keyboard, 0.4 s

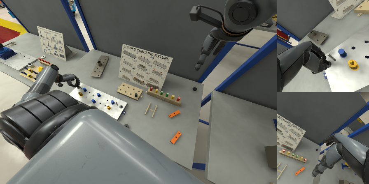R 243 241 314, 0 100 0, 55 0 83, 96, tips 17 -13 122, 29 106 124, 6 107 125, -18 107 121. L -519 659 508, 0 100 0, -43 0 -90, 13, tips 17 -31 123, 25 -62 125, 6 -60 124, -13 -42 57. Base. Camera 728, 0 83 55, 100 0 0

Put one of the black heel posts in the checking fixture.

L> f10 x13
